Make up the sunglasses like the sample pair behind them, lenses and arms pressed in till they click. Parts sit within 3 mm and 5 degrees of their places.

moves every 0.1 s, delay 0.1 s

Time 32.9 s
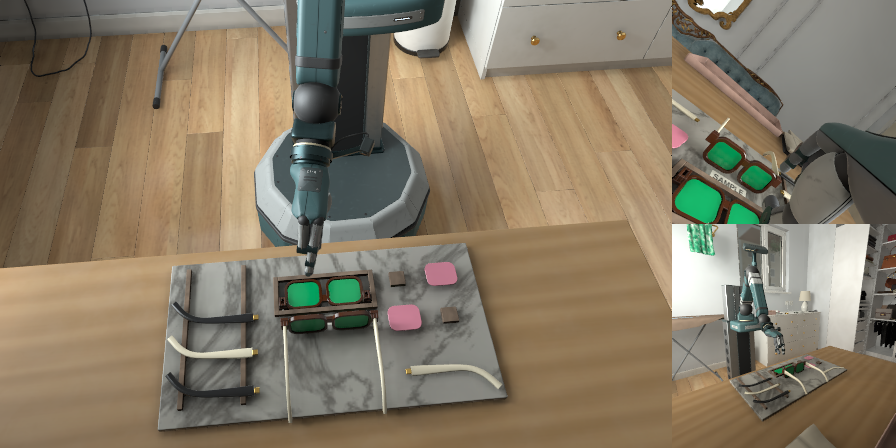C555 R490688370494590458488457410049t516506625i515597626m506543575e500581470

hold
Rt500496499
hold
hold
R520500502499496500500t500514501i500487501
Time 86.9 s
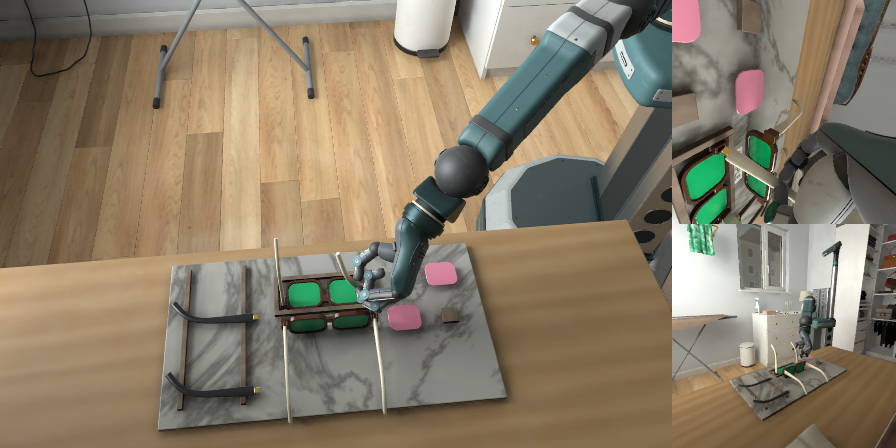C555 R505691357415553503510522403001t518534606i519556608m506544564e607626439

R498502499500500500500
R498502498
R498502498
R498502499
R499501499
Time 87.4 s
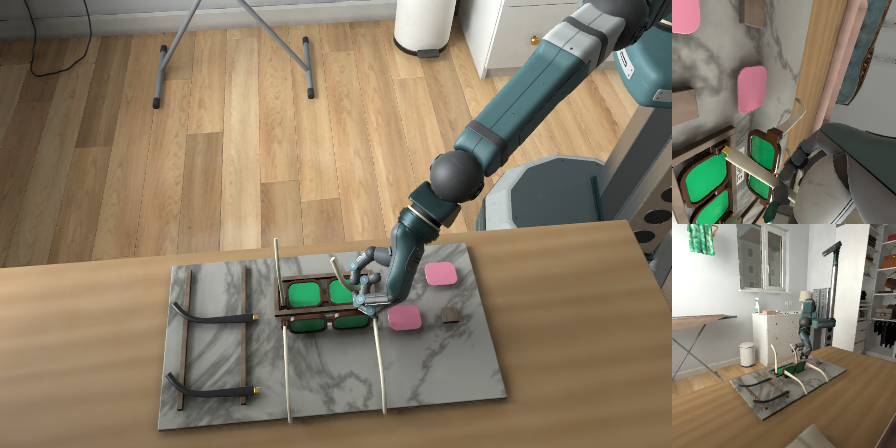C555 R504692356415553503510522403001t518534606i519556608m506544564e606631439

hold
R500500500
hold
R500499501499500501500
R502498502496500504500
R504497504492500508500
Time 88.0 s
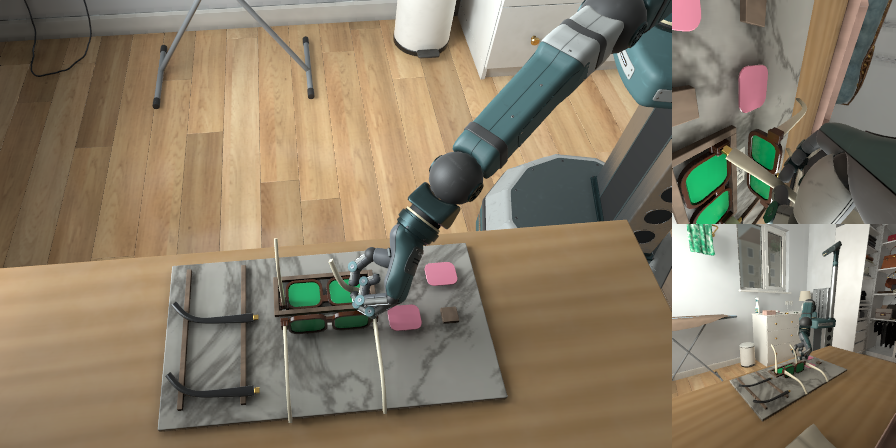C555 R503692356414552503510521403001t518534606i519556608m506544564e606630439

R506497506490500510500
R507498507490500511500
R507499507490500511500
R507500507490500511500
R507500507489500511500
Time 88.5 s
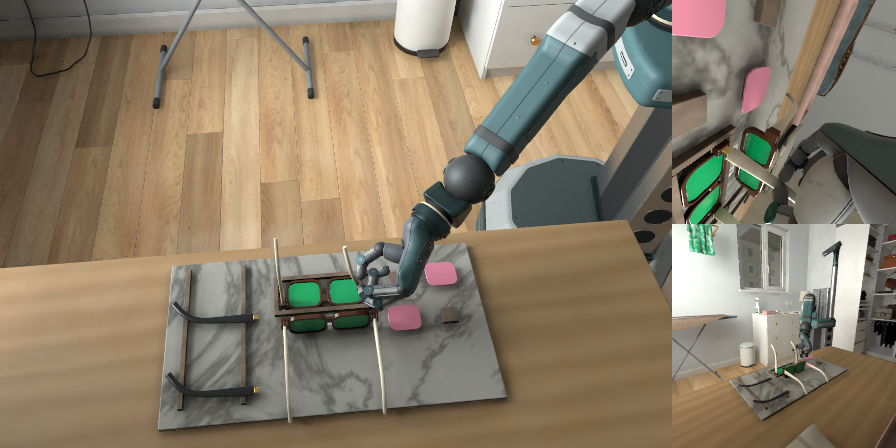C555 R507691359406535495507506400001t518534606i519556608m506544564e608621440

R508501508489500511500
R508502508490500511500
R506503507491500511500
R504502505494500507500
hold
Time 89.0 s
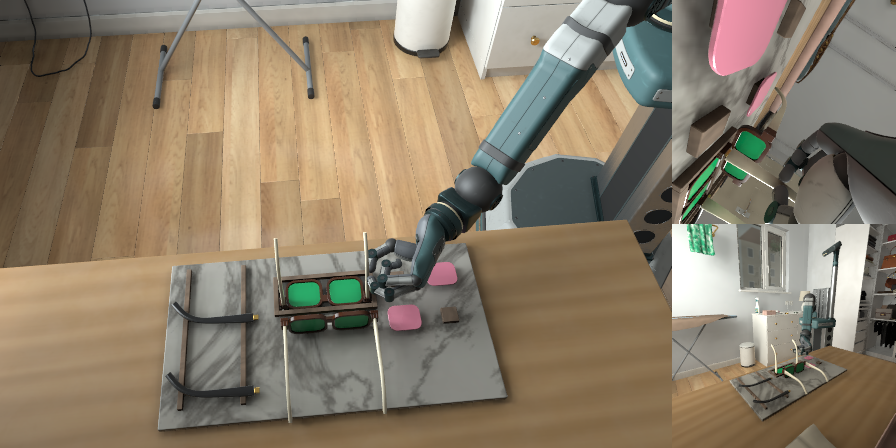C555 R510691362401514491508489401001t518534606i519556608m506544564e607623440

hold
R499500500
Rt500503499i500496498
Rt500501500i500499500
Rt500499500i500501500
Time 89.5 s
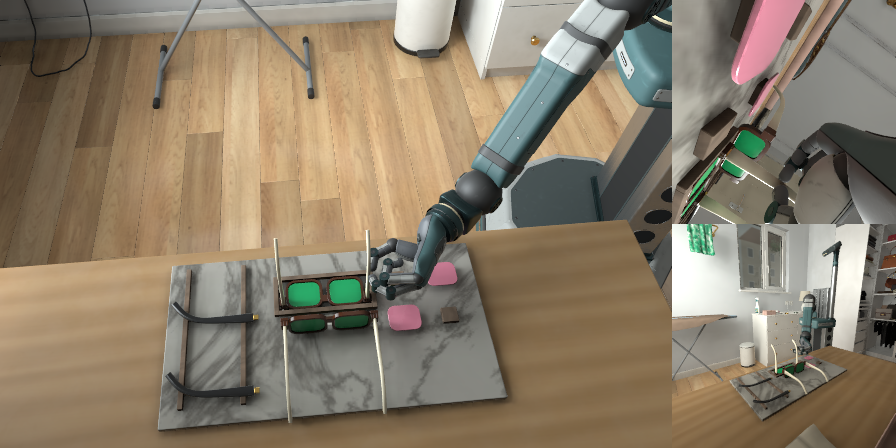C555 R510691362401514491508489401001t518534606i519556608m506544564e607623440

Rt500497500i500504500
Rt500494500i500506500
Rt500490500i499512500m500499505
Rt499493500i498510500m500499507
Rm500499507
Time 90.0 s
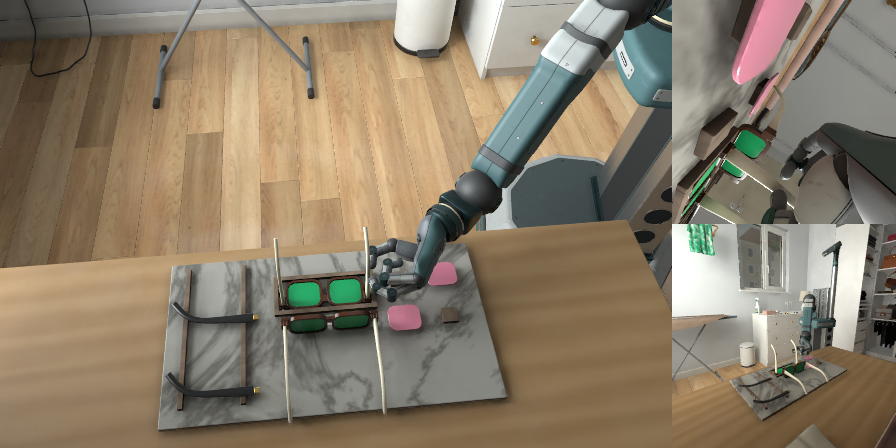C555 R510691362401514491508489401013t517526606i518565608m506543567e607623440

Rm500500505
Ri500501499
Rm500501502
hold
R502498500
R514493502499499499500
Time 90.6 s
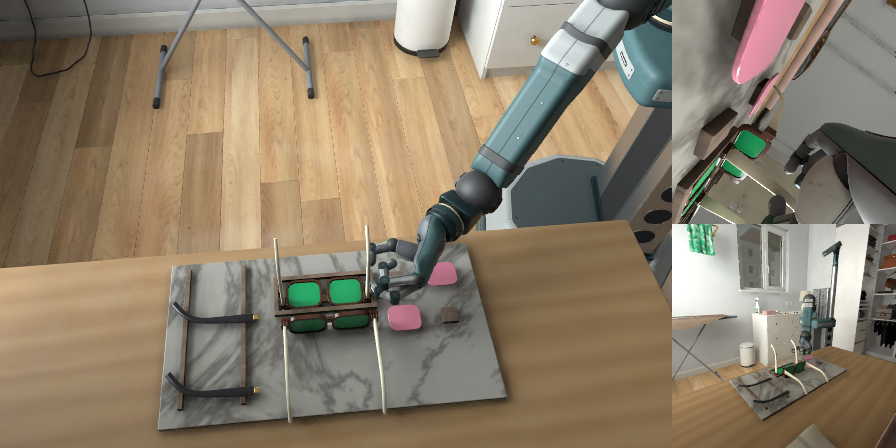C555 R510691362401514491508489401017t517524606i517570607m506544574e607623440

R526486503497498496500
R525477503491499486500
R516472503484502476500
R507473502480504471500
R501477502480506470500
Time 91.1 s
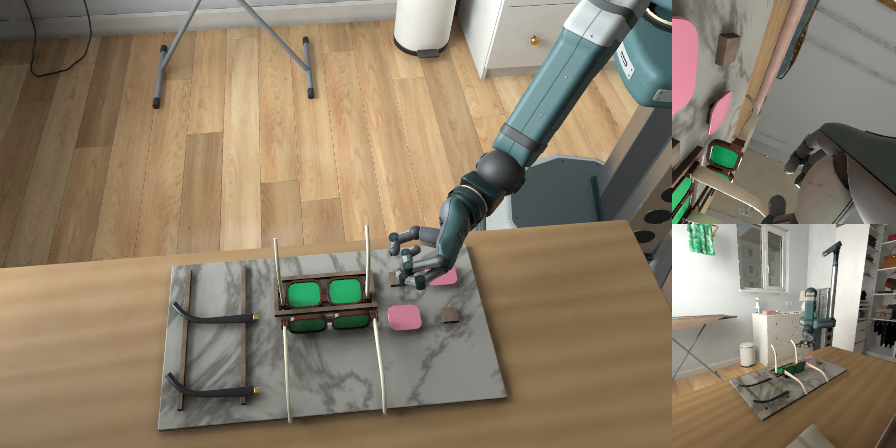C555 R520682363407535486503470405017t517524606i517570607m506544574e613605443

R496480501480507471500
R493482501479508472500
R490484502478509473500
R487486502478510473500
R486487502477511474500
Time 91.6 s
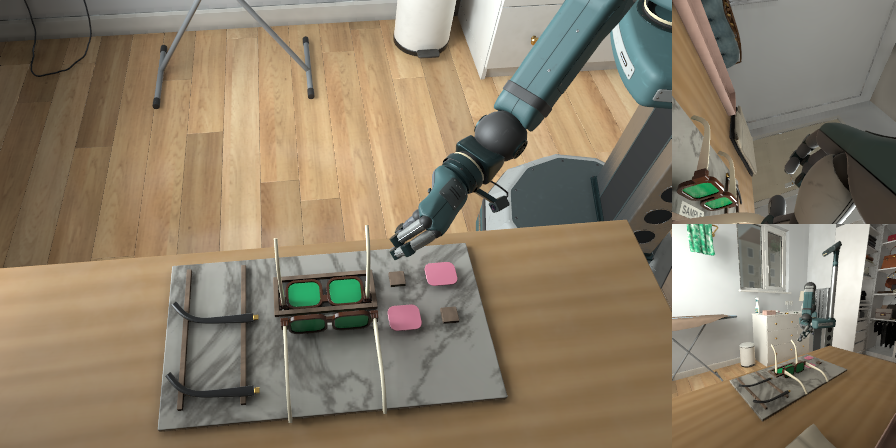C555 R518673364433570476467443425017t517524606i517570607m506544574e613599448

R486488502478511475500
R487490503480511478500
R489492502482510481500
R491494502485508485500
R493495502489506489500
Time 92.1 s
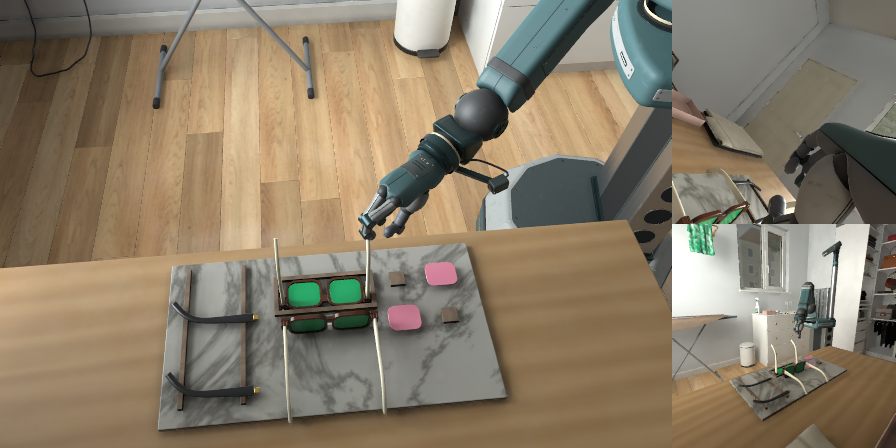C555 R513669364458580458432441456017t517524606i517570607m506544574e611599450

R496497501494503494500
hold
hold
R500499501500500500500
hold
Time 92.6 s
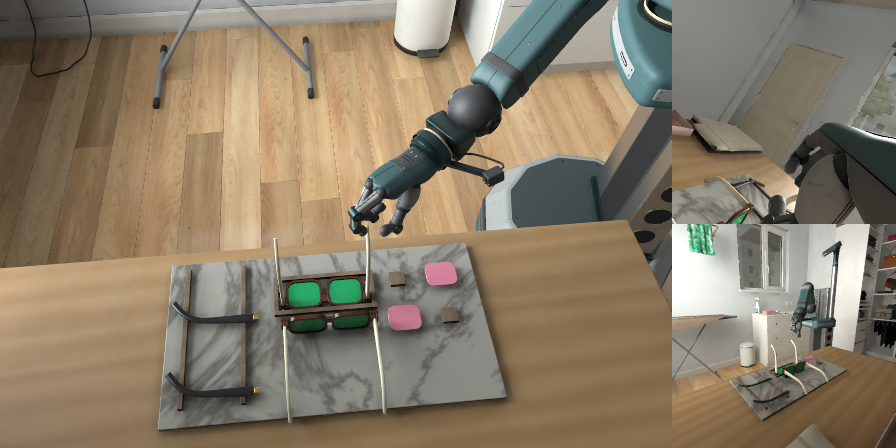C555 R511668364462580453426444464017t517524606i517570607m506544574e611599450

Rt501500500i500500501
Rt513506503i499508505m500500506
R500500500t536524501i500528510m498510532
Rt547543490i502554502m497553551
Rt536556475i508559486m498597528
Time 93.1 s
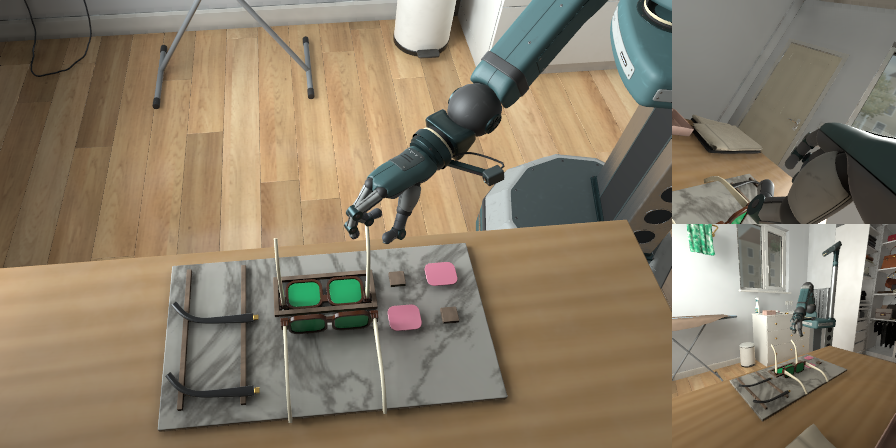C555 R511667364462580453426444464018t552545609i516600618m504556610e611599450

Rt507557466i508542480m500597493
Rt490541473i508519486
Rt488520487i504507493
Rt492507496m501505494
R499502500t495501501
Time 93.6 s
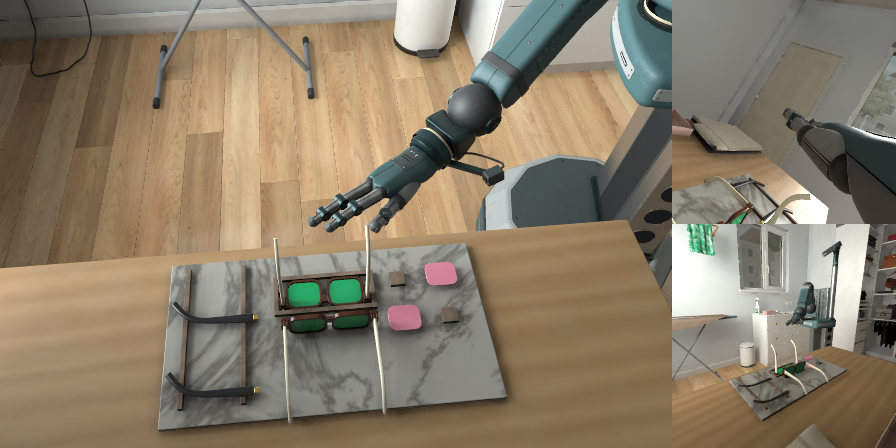C555 R511667364462580453426444464030t559603574i526643598m504652603e611599450

R493512499t497501500
R487523499500501500500
R484532498500501499500
R484533497
R487531497500501500500
